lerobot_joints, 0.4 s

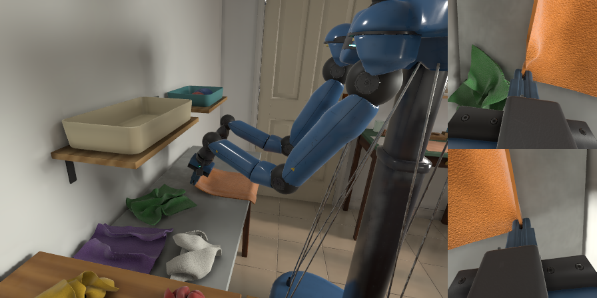R joints 12 18 92 15 -88 -103, 615 -275 58, 40 17 -90, 91 0 41, 4. L joints -27 24 81 -2 -80 -65, 613 -53 57, 40 -17 -90, -91 0 -41, 4. Torso joints 660. Base. Camera 280 887 577, 20 -92 -35, -97 -22 2
{"right_j1.pos": 12.4, "right_j2.pos": 17.6, "right_j3.pos": 91.7, "right_j4.pos": 14.9, "right_j5.pos": -88.0, "right_j6.pos": -102.5, "right_grip.pos": 4, "left_j1.pos": -27.3, "left_j2.pos": 24.4, "left_j3.pos": 81.0, "left_j4.pos": -1.6, "left_j5.pos": -79.7, "left_j6.pos": -64.8, "left_grip.pos": 4, "t1.pos": 660.3, "forward.pos": 0.0, "left.pos": 0.0, "turn_left.pos": 0.0}

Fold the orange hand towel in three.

{"right_j1.pos": 12.5, "right_j2.pos": 17.7, "right_j3.pos": 90.8, "right_j4.pos": 15.3, "right_j5.pos": -86.0, "right_j6.pos": -103.0, "right_grip.pos": 6, "left_j1.pos": -27.3, "left_j2.pos": 24.8, "left_j3.pos": 79.9, "left_j4.pos": -2.3, "left_j5.pos": -77.7, "left_j6.pos": -65.0, "left_grip.pos": 2, "t1.pos": 660.3, "forward.pos": 0.1, "left.pos": 0.1, "turn_left.pos": 0.0}
